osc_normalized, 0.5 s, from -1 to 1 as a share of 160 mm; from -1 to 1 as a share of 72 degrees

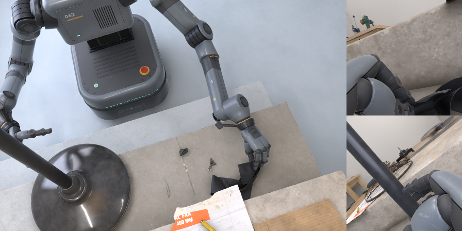R 542 -269 221, 35 92 -18, 94 -34 9, 96, tips 17 -13 122, 29 106 124, 6 107 125, -18 107 121. L 771 407 42, 60 -13 -79, -76 -40 -51, 0, tips 17 -38 124, 24 -51 125, 6 -47 124, -14 -43 56. Camera 1102 163 1302, -44 1 -90, 27 95 -12

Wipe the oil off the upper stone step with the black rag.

[0.000, 0.000, 0.000, 0.000, 0.000, 0.000, -1.00, 0.000, 0.000, 0.000, 0.000, 0.000, 0.000, 0.000, 0.000, 0.000, 0.000, 0.000, 0.000, -0.153, 0.425, -0.025, -0.001, 0.000, 0.065, 1.00, 0.000, 0.000, 0.000, 0.000, 0.000, 0.000, 0.000, 0.000, 0.000, 0.000, 0.000, 0.000]
